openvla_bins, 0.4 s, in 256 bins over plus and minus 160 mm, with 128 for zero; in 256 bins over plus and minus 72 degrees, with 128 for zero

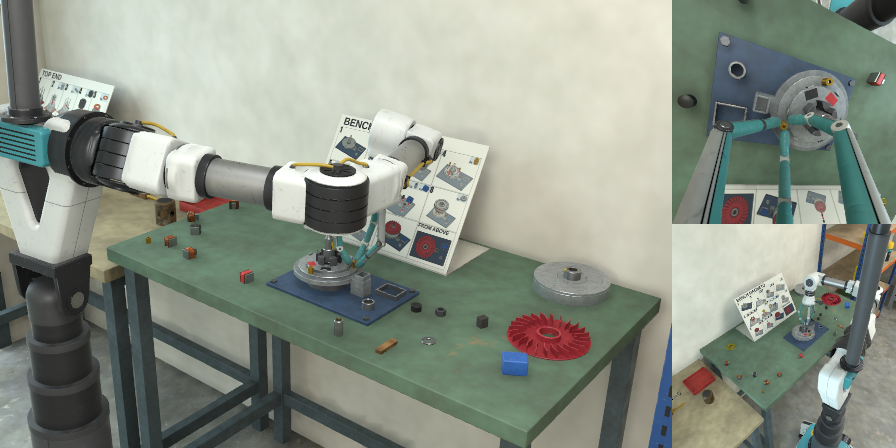R 42 76 1721, -23 88 42, -56 -47 68, 14, tips 0 -12 199, 13 5 199, -11 8 199. Base. Camera 791, 1 -92 -38

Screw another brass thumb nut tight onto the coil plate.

128 126 128 146 60 95 24 128 127 129 128 128 128 126 128 129 128 128 128
